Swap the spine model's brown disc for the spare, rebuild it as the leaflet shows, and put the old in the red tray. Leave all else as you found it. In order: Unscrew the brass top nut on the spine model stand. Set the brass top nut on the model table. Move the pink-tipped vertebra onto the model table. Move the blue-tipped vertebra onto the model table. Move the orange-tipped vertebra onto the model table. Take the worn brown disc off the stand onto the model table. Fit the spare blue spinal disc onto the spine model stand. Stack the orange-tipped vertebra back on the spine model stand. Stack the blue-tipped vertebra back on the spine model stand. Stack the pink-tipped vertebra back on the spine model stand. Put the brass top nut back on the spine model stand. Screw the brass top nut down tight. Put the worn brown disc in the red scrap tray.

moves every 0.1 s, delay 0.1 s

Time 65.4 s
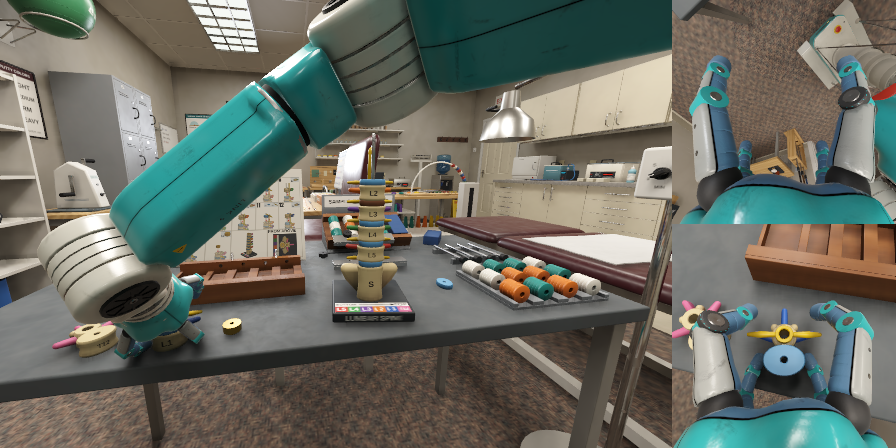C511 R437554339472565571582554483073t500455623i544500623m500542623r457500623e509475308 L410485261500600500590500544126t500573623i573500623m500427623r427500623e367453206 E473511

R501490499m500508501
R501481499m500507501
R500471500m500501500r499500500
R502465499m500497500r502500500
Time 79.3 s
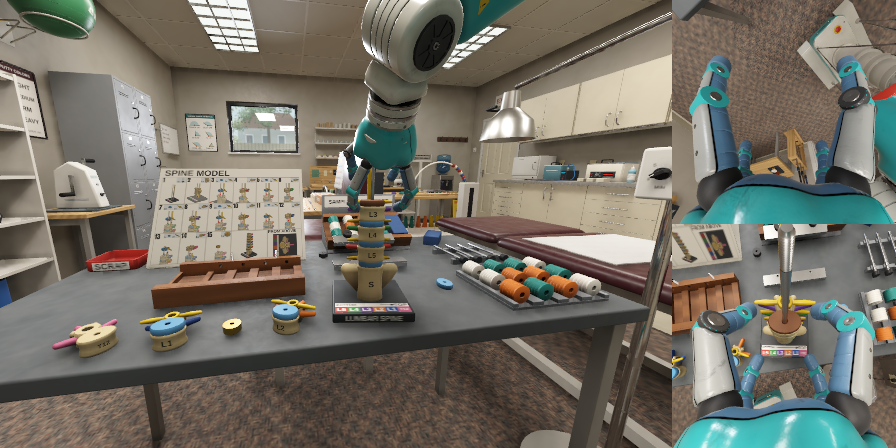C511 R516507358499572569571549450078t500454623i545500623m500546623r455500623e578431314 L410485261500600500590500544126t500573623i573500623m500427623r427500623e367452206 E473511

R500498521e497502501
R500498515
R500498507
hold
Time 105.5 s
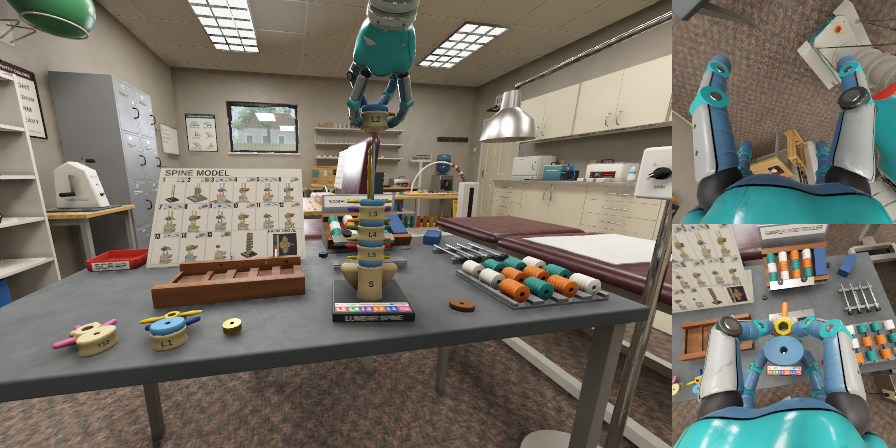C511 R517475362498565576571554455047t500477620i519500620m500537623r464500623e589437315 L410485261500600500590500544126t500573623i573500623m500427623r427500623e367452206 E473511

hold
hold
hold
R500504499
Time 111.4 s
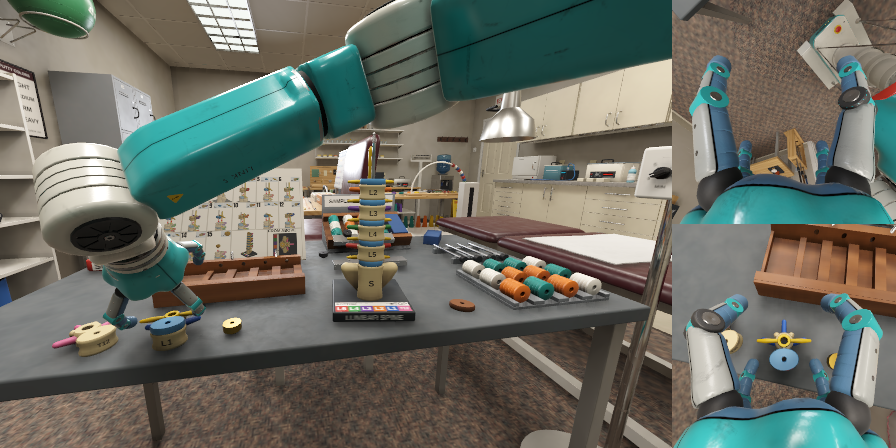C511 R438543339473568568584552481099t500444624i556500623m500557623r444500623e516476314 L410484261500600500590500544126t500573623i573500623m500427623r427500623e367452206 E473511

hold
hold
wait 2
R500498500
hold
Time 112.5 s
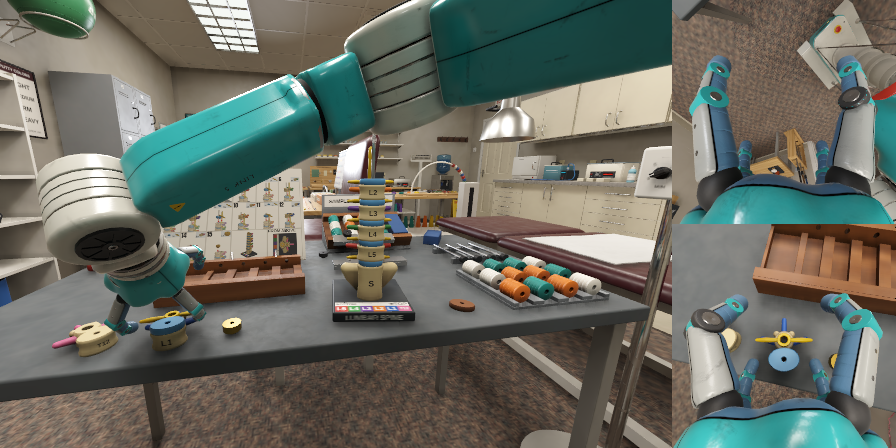C511 R438547339473568568584552481086t500451623i551500623m500550623r451500623e515478314 L410484261500600500590500544126t500573623i573500623m500427623r427500623e367452206 E473511

R501518498t500506500i488500500m500488500r513500500
R500510499t500503500i489500500m500489500r505500500
R500503500t500504500i495500500m500495500r505500500
Rt500504500i496500500m500499500r504500500
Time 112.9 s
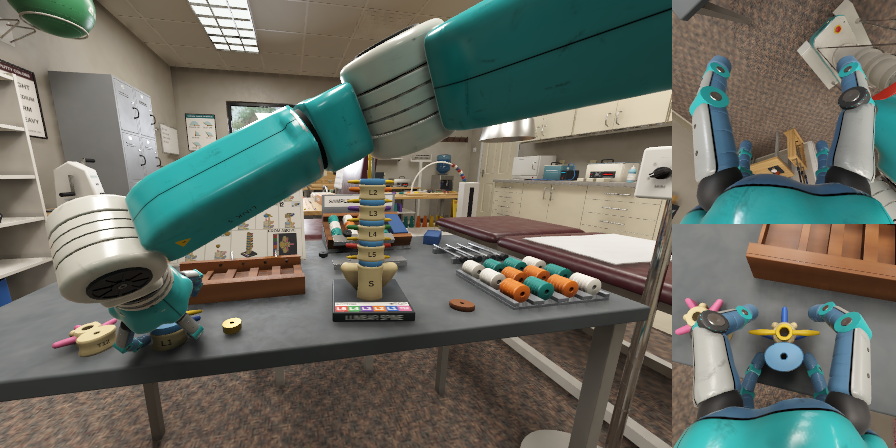C511 R438553339473568568584552482068t500457623i538500623m500539623r460500623e515482314 L410484261500600500590500544126t500573623i573500623m500427623r427500623e367452206 E473511

Rt500505500m500501500r501500500
Rt500505500i498500500r499500500
Rt500501500i496500499m500496499r504500499
R501499499t500504499i491500498m500490498r510500498
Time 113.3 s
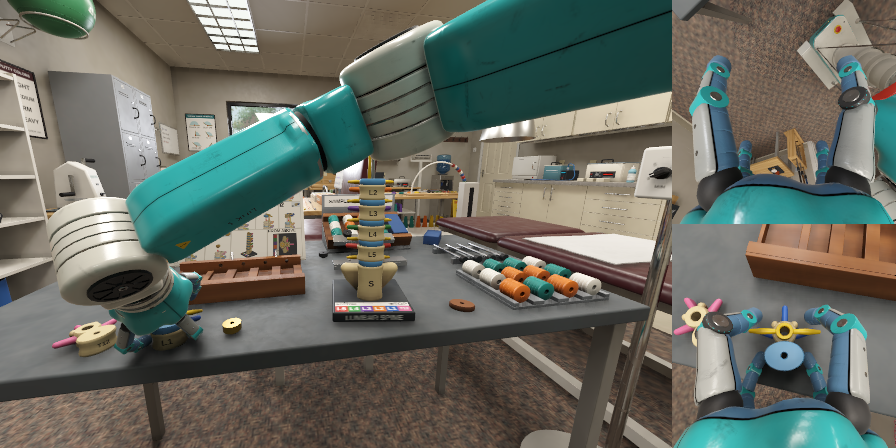C511 R438553339473569568584552482064t500463623i536500623m500540623r461500623e515482314 L410484261500600500590500544126t500573623i573500623m500427623r427500623e367452206 E473511

Rt500507499i487500497m500484497r515500497
Rt500508499i488500497m500484497r515500497
Rt500498501i506500502m500498501r501500501
hold
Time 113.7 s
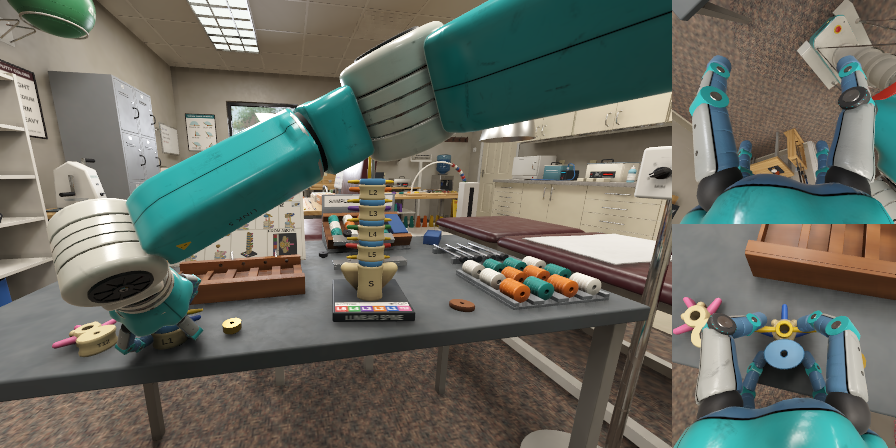C511 R438553338473569568584552482054t500469622i525500620m500537623r463500623e515482314 L410484261500600500590500544126t500573623i573500623m500427623r427500623e367452206 E473511

hold
R500500499t500504501i497500501m500499500r501500500
Rt500505500i495500500
Rt500505500i494500500
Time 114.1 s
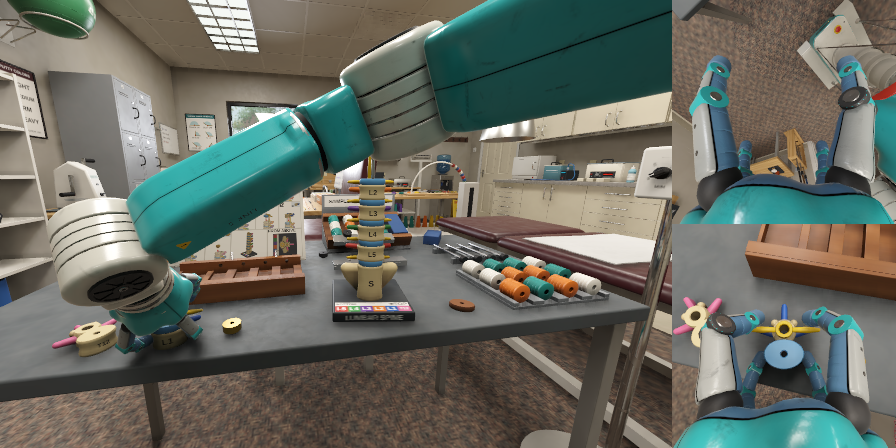C511 R438553338473569568584552482059t500466623i532500624m500539624r462500624e515482314 L410484261500600500590500544126t500573623i573500623m500427623r427500623e367452206 E473511

Rt500502499i497500499m500496499r504500499
R500499500t500504499i493500498m500490498r509500498
Rt500508497i489500495m500485496r515500496
Rt500508497i488500495m500483496r516500496
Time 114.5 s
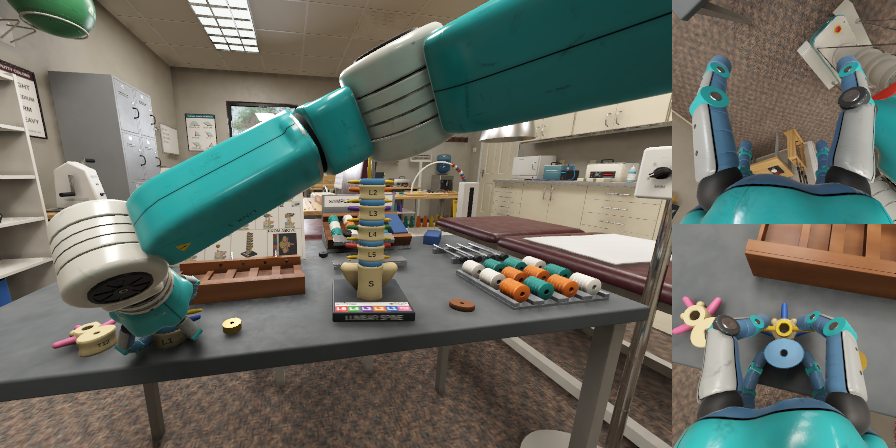C511 R438553339473569567584552482048t500475621i522500620m500536623r464500623e515483313 L410484261500600500590500544126t500573623i573500623m500427623r427500623e367452206 E473511

Ri492500497
Rm500485496
R500497499i499500500
R500491499
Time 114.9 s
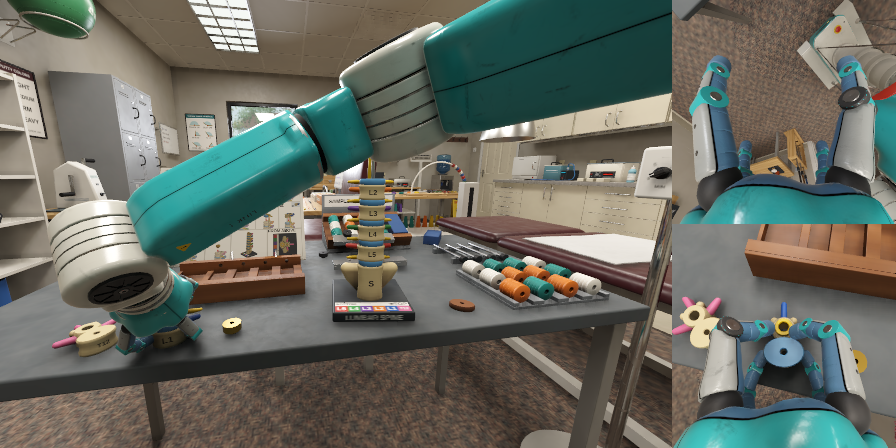C511 R438553339473569567584552482044t500478620i516500619m500536623r464500623e515483313 L410484261500600500590500544126t500573623i573500623m500427623r427500623e367452206 E473511

R501481499
R501468500e503477503
R502458501501501500500
R507452501501502500500
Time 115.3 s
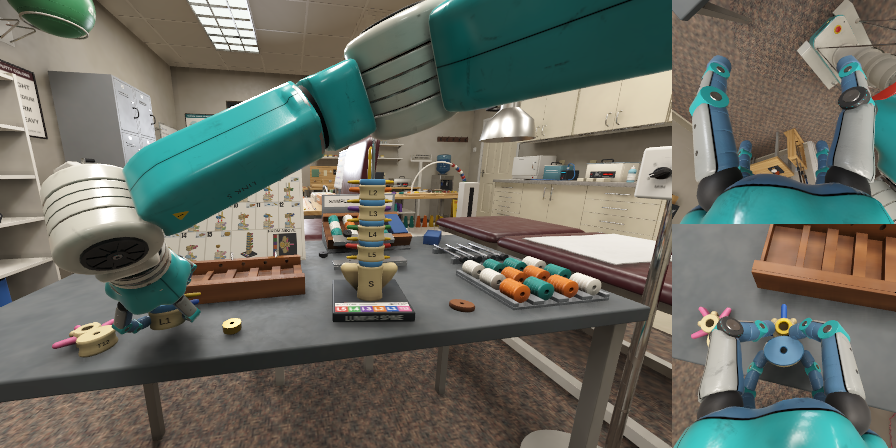C511 R438541339473568568583552481044t500478620i516500619m500536623r464500623e516474315 L410485261500600500590500544126t500573623i573500623m500427623r427500623e367452206 E473511

R514451503500503500500
R522452507500505500500
R528454508501506500500
R530456509501507500500
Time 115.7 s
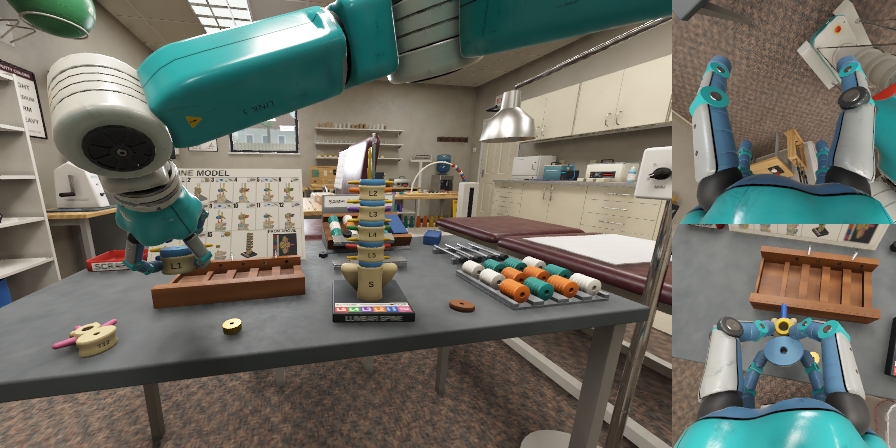C511 R447521341477568570582552476044t500478620i516500619m500536623r464500623e525461318 L410485261500600500590500544126t500573623i573500623m500427623r427500623e367452206 E473511

R530457509501507500500e525469504
R530456509501507500500
R531456509501508500500
R531457509501508500500
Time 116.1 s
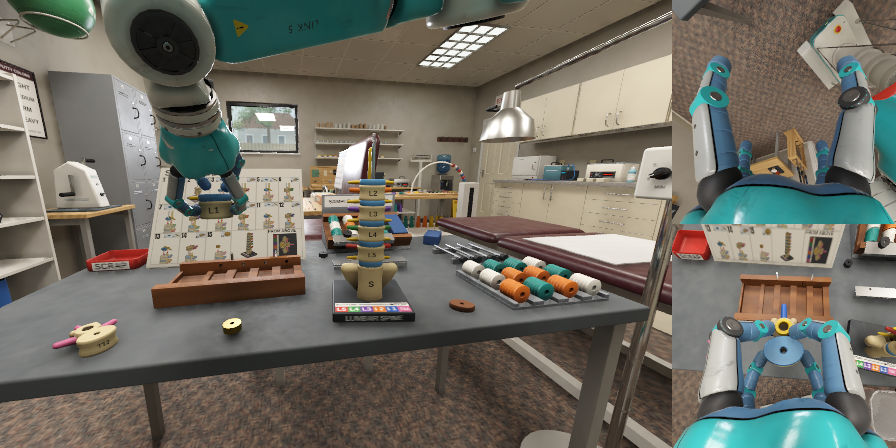C511 R460502345485567573579553468044t500478620i516500619m500536623r464500623e536448320 L410485261500600500590500544126t500573623i573500623m500427623r427500623e367452206 E473511

R530457509501507500500
R530456508501507500500
R531456509501507500500
R532458509501507500500
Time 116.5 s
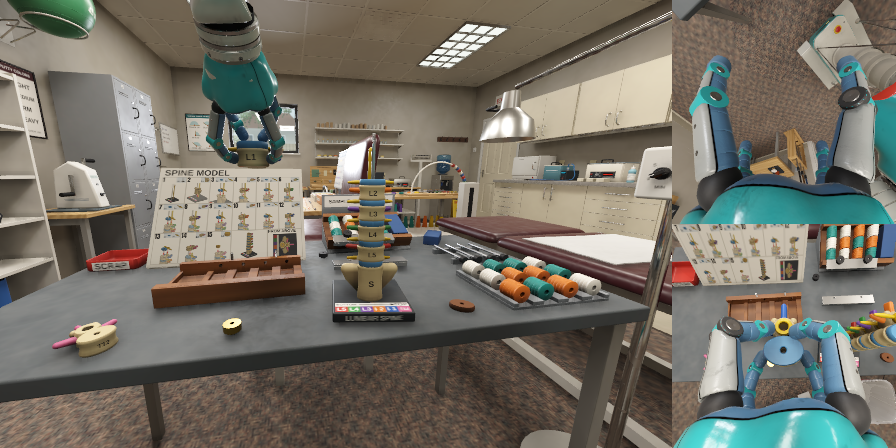C511 R476482350493566575574554460044t500478620i516500619m500536623r464500623e548439319 L410485261500600500590500544126t500573623i573500623m500427623r427500623e367452206 E473511

R533461510501507500500
R536468511501505500500
R538477511500503500500e535490496
R540487512500502500500
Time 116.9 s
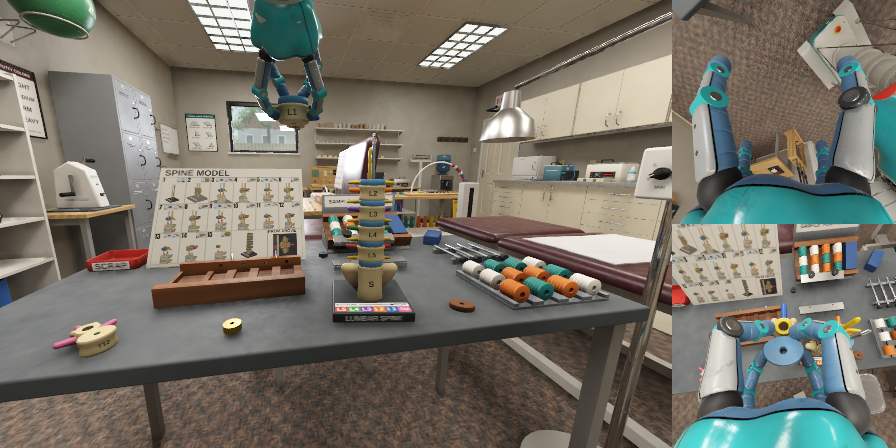C511 R489471354497565576572554456044t500478620i516500619m500536623r464500623e562433317 L410485261500600500590500544126t500573623i573500623m500427623r427500623e367452206 E473511

R540493512
R539498512
R538499512
R537500511
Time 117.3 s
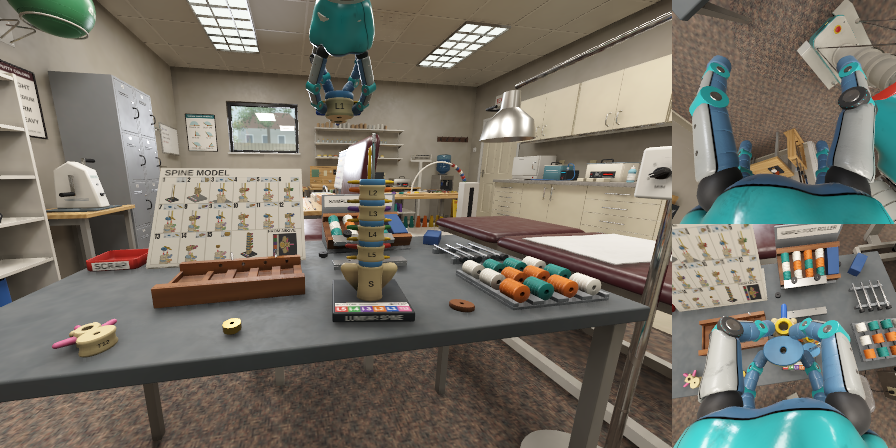C511 R508470360498565576571554456044t500478620i516500619m500536623r464500623e579435316 L410485261500600500590500544126t500573623i573500623m500427623r427500623e367452206 E473511

R534501510
R523505507
R512509504
R504507501
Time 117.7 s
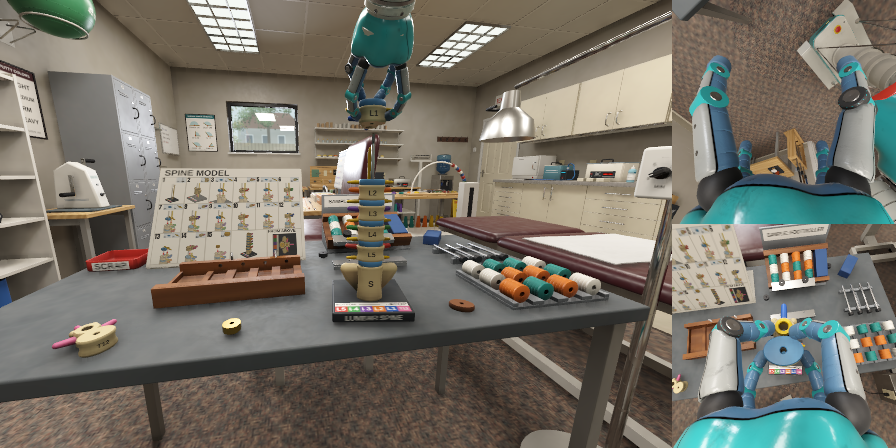C511 R517473363498565576571554455044t500478620i516500619m500536623r464500623e589438315 L410485261500600500590500544126t500573623i573500623m500427623r427500623e367452206 E473511

R501502499500501500500
hold
R500498499
hold
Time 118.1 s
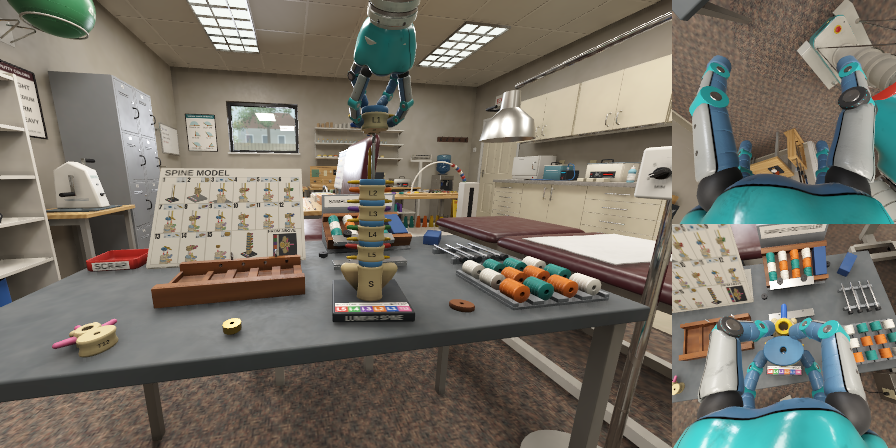C511 R517474363499565576571554455044t500478620i516500619m500536623r464500623e589438315 L410485261500600500590500544126t500573623i573500623m500427623r427500623e367452206 E473511

hold
R499500498
R499503497e499497499
R500504497
R500502498
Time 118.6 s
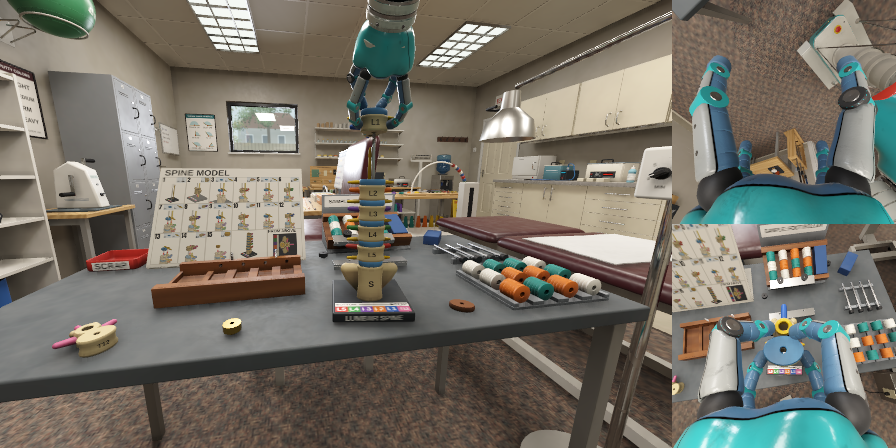C511 R517475362498565576571554455044t500478620i516500619m500536623r464500623e589438315 L410485261500600500590500544126t500573623i573500623m500427623r427500623e367452206 E473511

R501501499
hold
hold
R500499499
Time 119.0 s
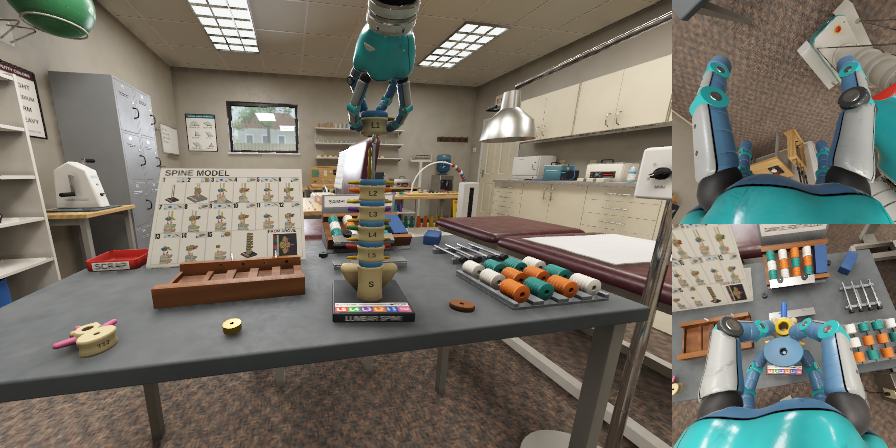C511 R517476362499565576571554455044t500478620i516500619m500536623r464500623e589438315 L410485261500600500590500544126t500573623i573500623m500427623r427500623e367452206 E473511

hold
hold
R500499498
hold
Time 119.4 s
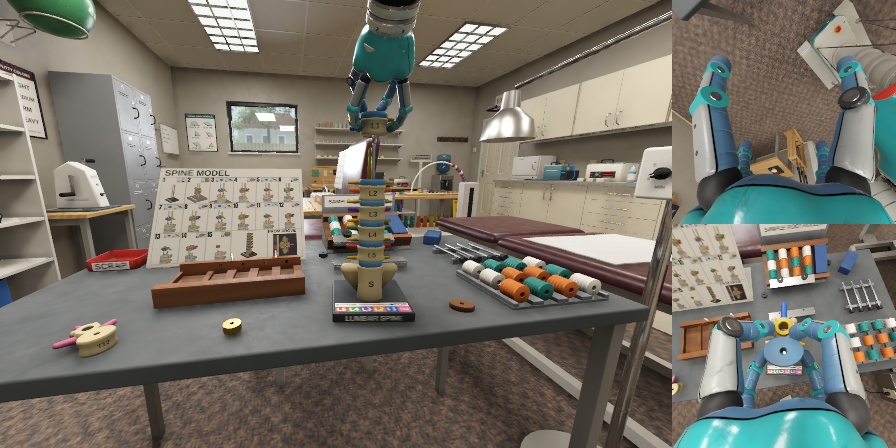C511 R517476362499565576571554455044t500478620i516500619m500536623r464500623e589438315 L410485261500600500590500544126t500573623i573500623m500427623r427500623e367452206 E473511

R500499499
hold
hold
hold
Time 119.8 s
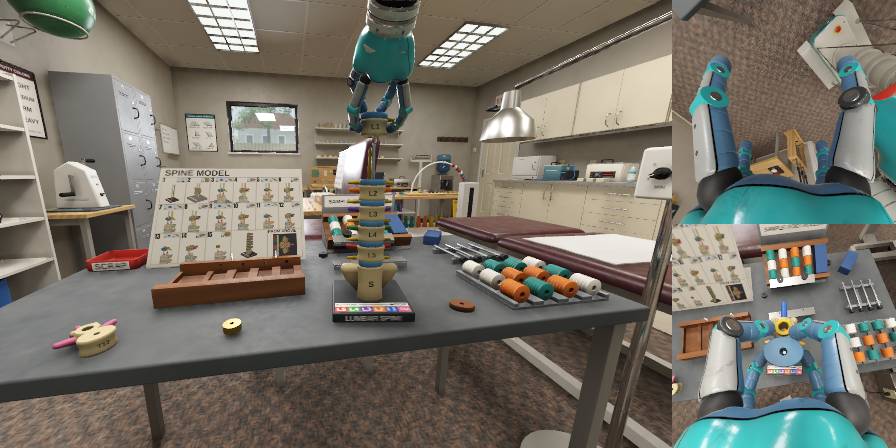C511 R517476362499565576571554455044t500478620i516500619m500536623r464500623e589438315 L410485261500600500590500544126t500573623i573500623m500427623r427500623e367452206 E473511

R500504498
R500509498
R500511499
R500510499
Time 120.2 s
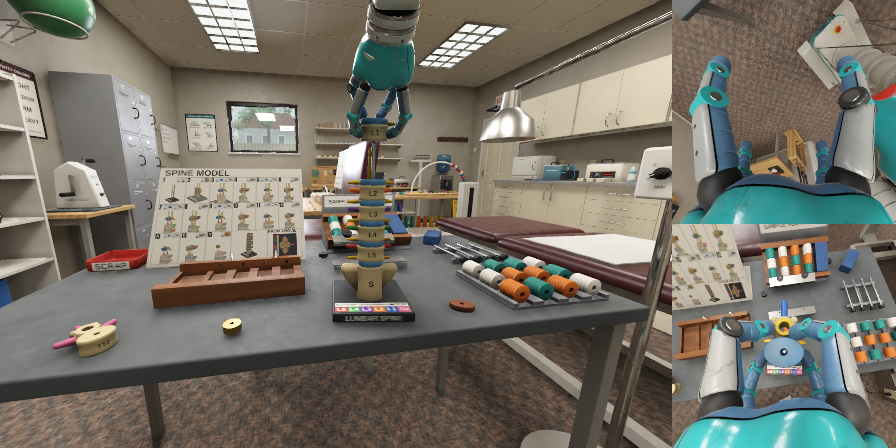C511 R517480362499565576571554455044t500478620i516500619m500536623r464500623e589439316 L410485261500600500590500544126t500573623i573500623m500427623r427500623e367452206 E473511

R500508498
R500508498
R500510499
R500513499
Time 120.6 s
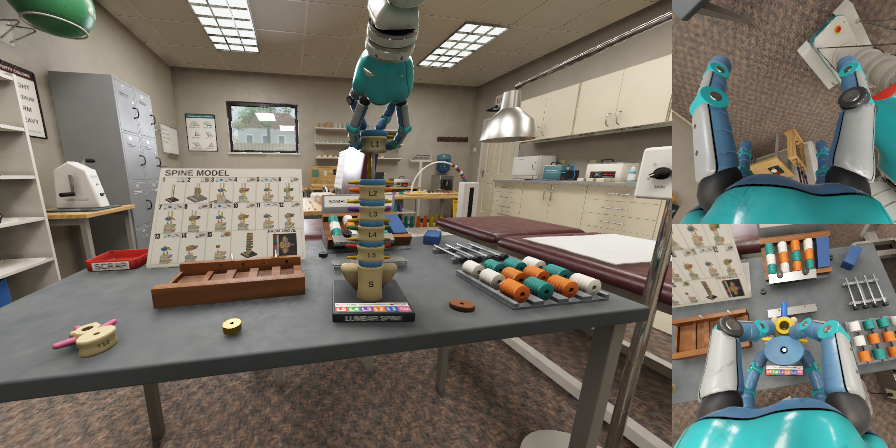C511 R517484362499565576571554455044t500478620i516500619m500536623r464500623e588441317 L410485261500600500590500544126t500573623i573500623m500427623r427500623e367452206 E473511

R500516498
R500518498
R500516498
R500511499
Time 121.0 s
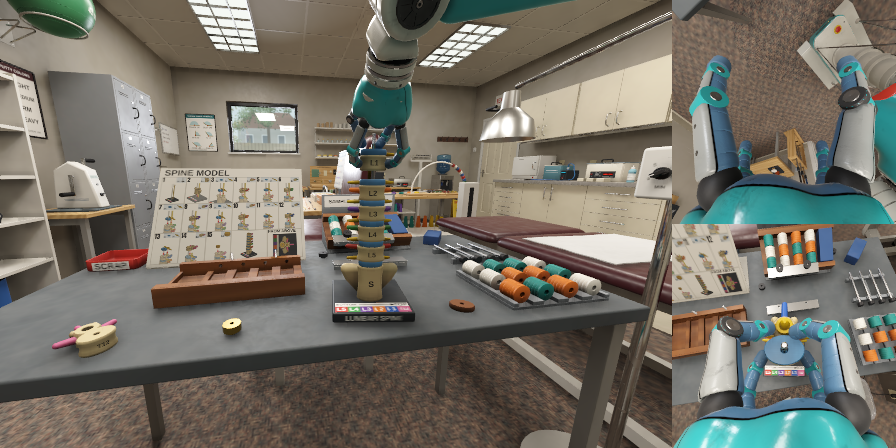C511 R517492362499565576571554455044t500478620i516500619m500536623r465500623e588444319 L410485261500600500590500544126t500573623i573500623m500427623r427500623e367452206 E473511

R500506498
hold
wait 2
Rt500497501i503500501m500488497r511500497
Rt500485504i517500505m500501500r499500500
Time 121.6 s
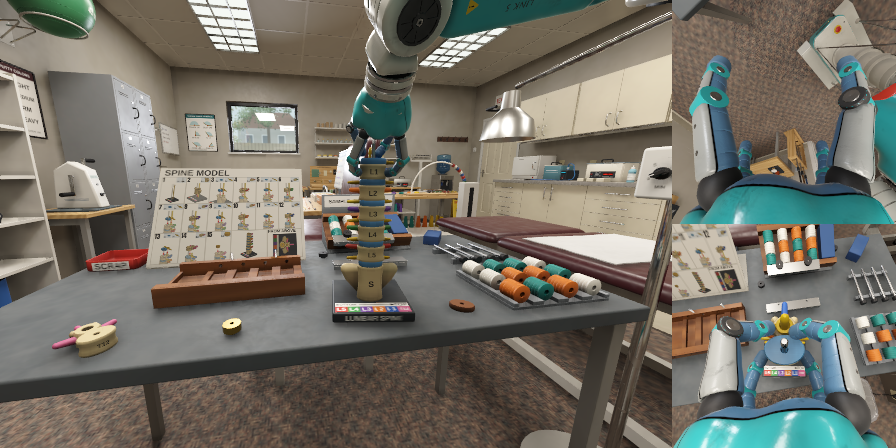C511 R517494362499565576571554455045t500478620i517500619m500536623r465500623e588445319 L410485261500600500590500544126t500573623i573500623m500427623r427500623e367452206 E473511

Rt500472504i533500505m500514501r485500501
R500498499t500471502i535500503m500519500r480500500
Rm500518500r482500500
Rm500509499r490500499
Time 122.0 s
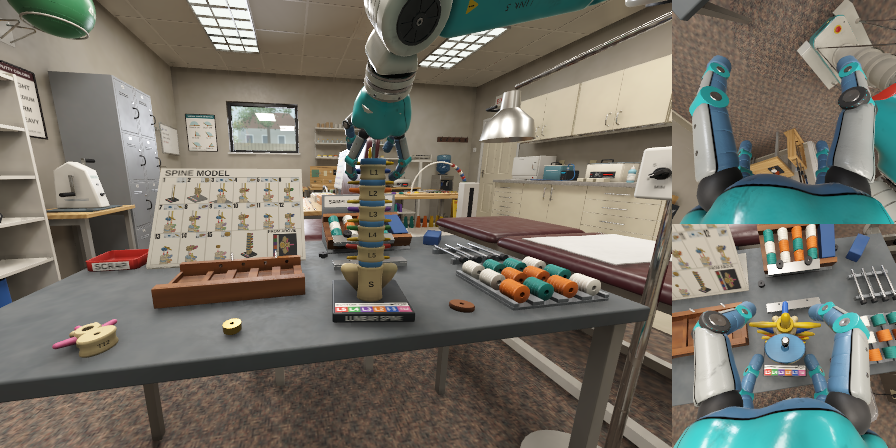C511 R517494362499565576571554455091t500447624i550500624m500552624r448500624e588445319 L410485261500600500590500544126t500573623i573500623m500427623r427500623e367452206 E473511

Rr497500499
Rr499500500
R501498495
R501496488
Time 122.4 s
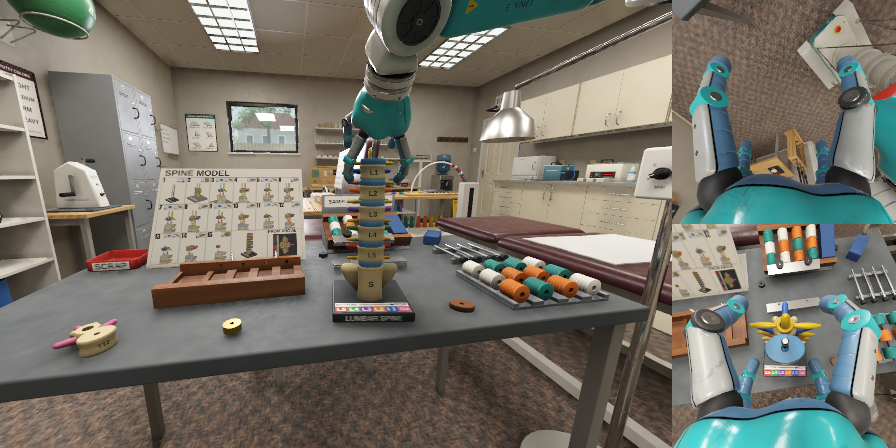C511 R517494361499565576571554455097t500445623i555500623m500555623r445500623e588445319 L410485261500600500590500544126t500573623i573500623m500427623r427500623e367452206 E473511

R501495476e499493497
R501495463e497490496
R498497454500499500500e491490498
R492500450500497500500e483491501
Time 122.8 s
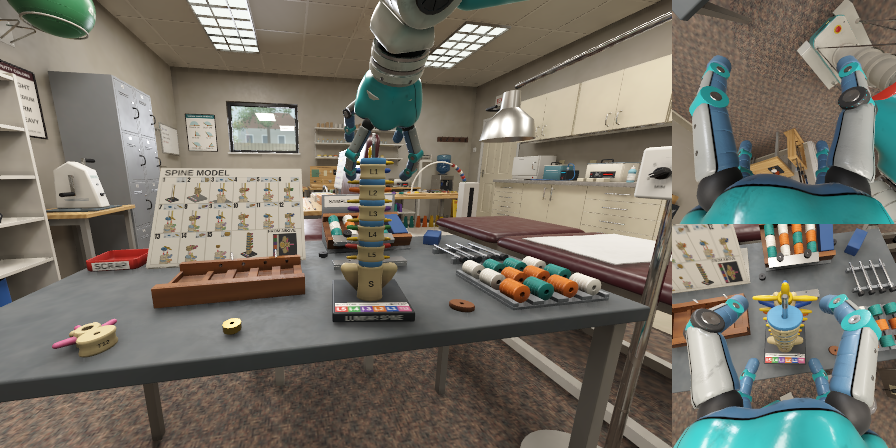C511 R516493344497565576571554456097t500445623i555500623m500555623r444500623e586441318 L410485261500600500590500544126t500573623i573500623m500427623r427500623e367452206 E473511

R480506458499493499500e472494505
R465513474499489499500e463500508
R455517488499487500500
R452519495499485500500
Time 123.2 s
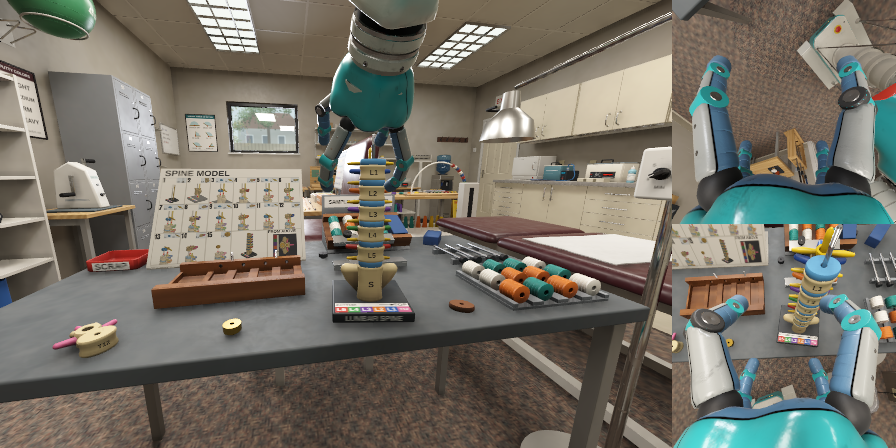C511 R502498335487565575577553466097t500445623i555500623m500555623r444500623e572441321 L410485261500600500590500544126t500573623i573500623m500427623r427500623e367452206 E473511

R452518498499485500500
R451518499500485500500
R451518499500485500500e468513504
R451519499500484500500e471513503
